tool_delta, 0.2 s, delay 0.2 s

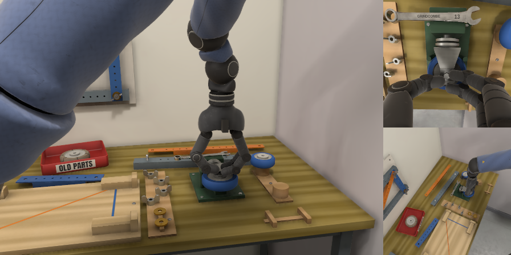R 68 365 773, 0 100 -1, 99 0 11, 3, tips 0 -15 159, 15 12 160, -15 8 160. Base. Camera 434, -1 30 95, 100 2 0

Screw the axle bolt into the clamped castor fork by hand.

R502495501500500578497t500505498i500496499m500500499 B500500500
